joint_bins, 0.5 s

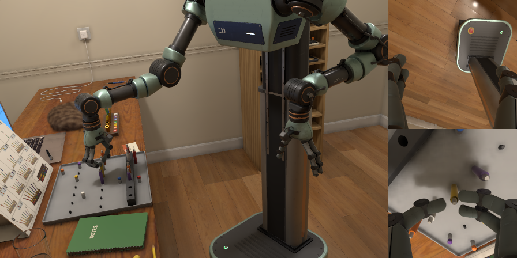R joints 32 4 57 3 -89 -26, 578 -271 808, -1 0 -100, 91 41 -1, 15, tips 0 -17 130, 12 16 130, -12 16 130. L joints -57 14 141 8 -83 101, 131 260 840, 0 0 -100, 0 -100 0, 126, tips 0 75 145, 12 -74 147, -12 -74 147. Torso joints 788. Base. Camera 960 909 1429, -52 -76 -40, -80 60 -9

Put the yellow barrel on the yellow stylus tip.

131 128 109 128 145 127 30 128 128 128 128 128 128 128 128 128 128 128 128 128 128 128 255 128 128 128 128 128 128 128 128 128 128 128 128 128
